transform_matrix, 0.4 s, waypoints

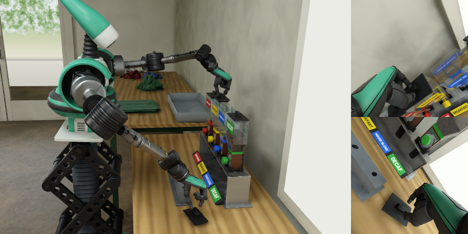R 425 -334 798, 5 -18 -98, 96 28 0, 12, tips 15 27 125, 15 66 125, 6 43 74, -10 40 66, -22 39 60. L 612 62 1138, 0 20 -98, -100 -1 0, 3, tips 15 -33 124, 16 -57 126, 7 -45 63, -10 -42 56, -22 -42 51. Base. Camera 196 -1385 1484, 13 95 -30, 99 -13 2
right matrix: -0.275 0.960 0.053 0.425 0.943 0.280 -0.181 -0.334 -0.189 0.000 -0.982 0.798; gripper: 0.012; thumb: 0.015 0.027 0.125; index: 0.015 0.066 0.125; middle: 0.006 0.043 0.074; ring: -0.010 0.040 0.066; little: -0.022 0.039 0.060
left matrix: 0.006 -1.000 0.001 0.612 -0.980 -0.005 0.200 0.062 -0.200 -0.002 -0.980 1.138; gripper: 0.003; thumb: 0.015 -0.033 0.124; index: 0.016 -0.057 0.126; middle: 0.007 -0.045 0.063; ring: -0.010 -0.042 0.056; little: -0.022 -0.042 0.051
base: 0.000 0.000 0.000

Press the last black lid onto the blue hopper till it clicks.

right matrix: -0.275 0.960 0.053 0.426 0.943 0.280 -0.182 -0.333 -0.189 0.000 -0.982 0.800; thumb: 0.014 0.027 0.125; middle: 0.006 0.043 0.075; little: -0.021 0.038 0.059
left matrix: 0.005 -1.000 0.000 0.612 -0.980 -0.005 0.201 0.067 -0.201 -0.001 -0.980 1.118; gripper: 0.000; thumb: 0.017 -0.051 0.118; index: 0.019 -0.041 0.119; middle: 0.007 -0.044 0.064; ring: -0.011 -0.042 0.056; little: -0.021 -0.041 0.051
